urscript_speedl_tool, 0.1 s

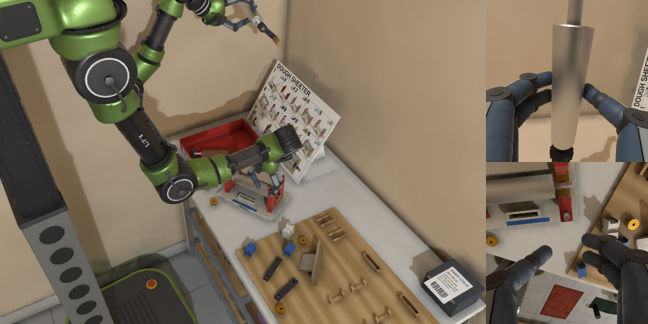R 67 1062 1001, 4 100 -2, 84 -4 -53, 34, tips 0 -26 145, 12 25 146, -12 25 146. L 18 632 1347, 94 17 31, -16 99 -5, 29, tips 0 24 144, 12 -22 146, -12 -22 146. Base. Camera 1223, 0 69 73, 100 0 0

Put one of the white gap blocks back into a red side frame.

speedl(in_tool([-0.041, 0.194, 0.132, 0.10, -0.05, 0.00]), a=5) # right
rq_move(184) # right
set_thumb([0.000, -0.014, 0.005]) # right
set_index([0.000, 0.016, 0.001]) # right
set_middle([0.000, 0.016, 0.001]) # right
speedl(in_tool([0.000, 0.000, 0.000, 0.00, 0.00, 0.00]), a=5) # left
rq_move(227) # left
set_thumb([0.000, 0.000, 0.000]) # left
set_index([0.000, 0.000, 0.000]) # left
set_middle([0.000, 0.000, 0.000]) # left
set_base([0.000, 0.000, 0.00])
